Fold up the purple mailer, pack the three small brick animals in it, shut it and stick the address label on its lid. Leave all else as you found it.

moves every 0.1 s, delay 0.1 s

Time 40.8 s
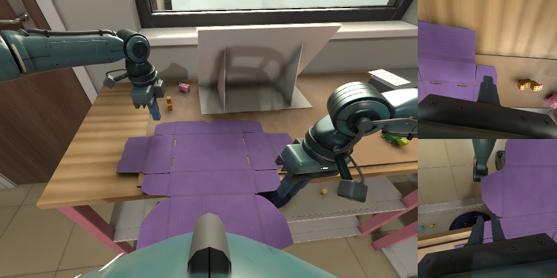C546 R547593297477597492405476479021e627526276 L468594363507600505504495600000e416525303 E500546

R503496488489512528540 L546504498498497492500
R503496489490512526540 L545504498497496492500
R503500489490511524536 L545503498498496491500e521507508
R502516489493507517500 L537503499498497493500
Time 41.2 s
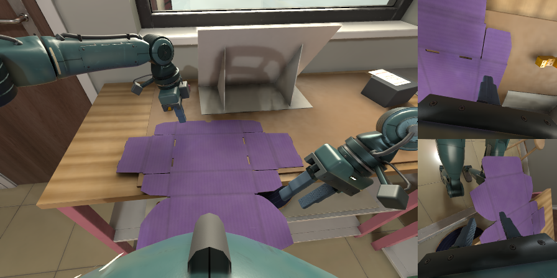C546 R548591292439578486421439503057e638536254 L489596362520598502498499600000e425528307 E500546

R500532491497503508500 L525503499499498495500
R492530493499501502500 L512506500
R484520496 L503510500500500499500
R476511498e494499527 L500516500
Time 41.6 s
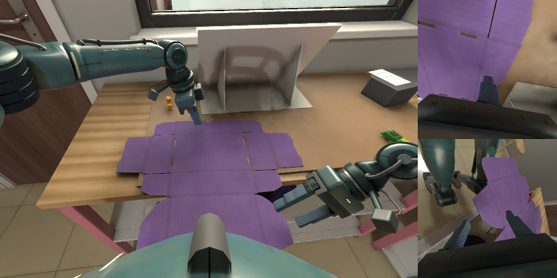C546 R546602288429569485429430510079e640540249 L498598361526597501496500600000e431530309 E500546

R472502499 L500521500
R476490500498500500500 L500518501
R484479500495500500500 L500512500
R491467502493500500500 L500509499
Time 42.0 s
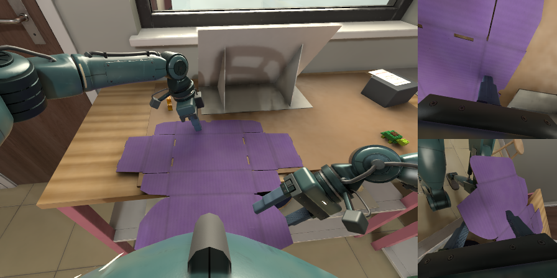C546 R536601288430569483429431511080e637539260 L498604362526597501496500600000e432534309 E500546

R496458505491500500500 L500509499
R498454509489500500500
R498454512489500501500
R498455515491500501500e495486511
